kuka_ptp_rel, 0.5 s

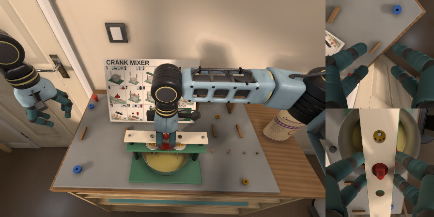R joints 89 21 -91 108 89 -89 -92, 383 -8 1057, -1 0 -100, -100 2 1, 34, tips 18 -25 131, 19 25 130, -19 25 130, -19 -25 131. L joints 81 75 -71 115 92 -101 -11, 419 330 1123, 0 0 -100, -64 77 0, 33, tips 19 24 131, 19 -25 131, -19 -25 131, -19 25 131. Torso joints 804. Base. Head 0 50. Camera 131 2 1500, 64 0 -77, 0 -100 0

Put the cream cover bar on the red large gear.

R: PTP_REL {A1 -1.00, A2 -0.02, A3 -0.82, A4 -0.24, A5 -1.21, A6 0.84, A7 -0.16}
R: GRIP(18.5)
L: PTP_REL {A1 -0.01, A2 -0.09, A3 -0.02, A4 -0.17, A5 -0.03, A6 0.00, A7 -0.08}
L: GRIP(33.1)
